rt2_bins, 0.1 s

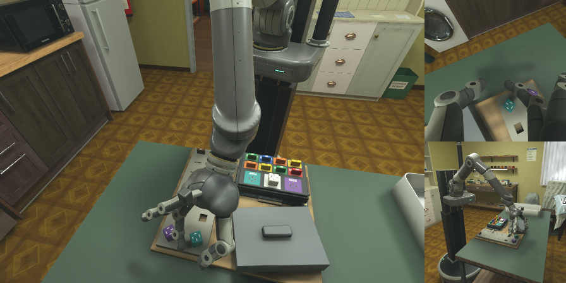R 780 152 124, 63 3 -78, -9 -99 -11, 36, tips 0 -30 175, 30 125 157, 0 29 178, -30 124 157. Base. Camera 898 282 580, -61 -41 -68, -54 84 -1

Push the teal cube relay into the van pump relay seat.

0 125 125 127 125 128 112 194 128 128 128 128 128 128 128 128 128 128 128 128 128 128 128
